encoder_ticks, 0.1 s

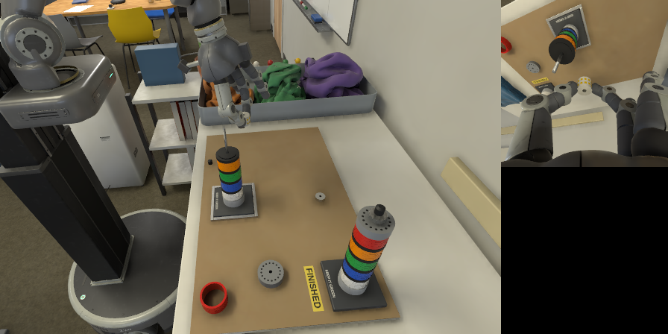R joints -30 26 -60 120 31 43 -136, 542 -185 277, 26 -8 -96, 38 92 3, 20, tips 0 -23 175, 30 108 170, 0 21 177, -30 95 176. Torso joints 844. Base. Camera 520 -766 626, 4 75 -67, 99 -10 -5
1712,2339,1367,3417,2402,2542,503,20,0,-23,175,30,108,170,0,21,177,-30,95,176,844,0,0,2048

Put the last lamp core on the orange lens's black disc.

1701,2285,1317,3433,2333,2569,496,6,0,-12,171,30,108,170,0,3,170,-30,95,176,844,0,0,2048
